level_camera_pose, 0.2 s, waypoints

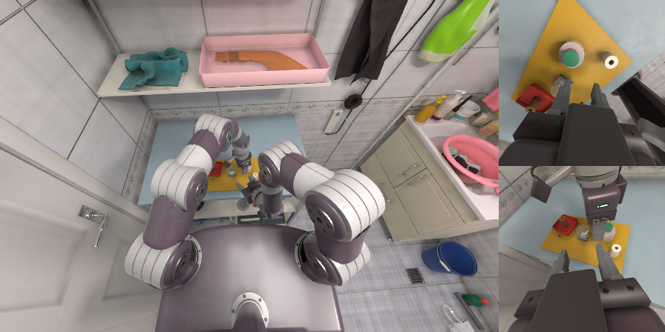R -21 751 377, -46 52 72, 85 1 53, 54. L -37 804 483, 0 100 -1, 54 0 -84, 40. Base. Camera 1715, 0 85 53, 100 0 0
R495688344454552572585501553054 L491701371500600499554500416040 B500500500

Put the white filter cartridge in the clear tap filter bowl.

R495688344454552572584500554054 L507703367500600499554499416040
